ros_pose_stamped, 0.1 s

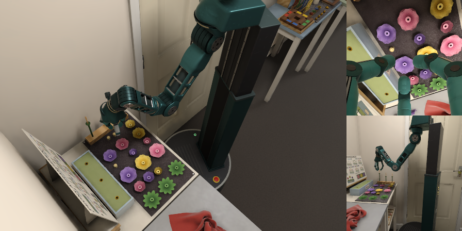R 505 85 235, 0 0 -100, -86 51 0, 29, tips 0 -23 152, 20 11 152, -20 11 152. Base. Camera 535 765 1249, -23 -53 -81, -94 34 5
pose: {position: {x: 0.5045, y: 0.0850, z: 0.2345}, orientation: {x: 0.497, y: -0.868, z: 0.000, w: 0.001}}
gripper: {position: 0.0291}
thumb: {thumb_x: 0.0000, thumb_y: -0.0231, thumb_z: 0.1525}
index: {index_x: 0.0197, index_y: 0.0114, index_z: 0.1523}
middle: {middle_x: -0.0197, middle_y: 0.0114, middle_z: 0.1524}
base: {forward: 0.0000, left: 0.0000, turn_left: 0.000}

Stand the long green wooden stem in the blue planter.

pose: {position: {x: 0.5099, y: 0.0800, z: 0.2354}, orientation: {x: 0.478, y: -0.878, z: 0.003, w: -0.002}}
gripper: {position: 0.0294}
thumb: {thumb_x: 0.0000, thumb_y: -0.0228, thumb_z: 0.1519}
index: {index_x: 0.0201, index_y: 0.0114, index_z: 0.1525}
middle: {middle_x: -0.0200, middle_y: 0.0114, middle_z: 0.1525}
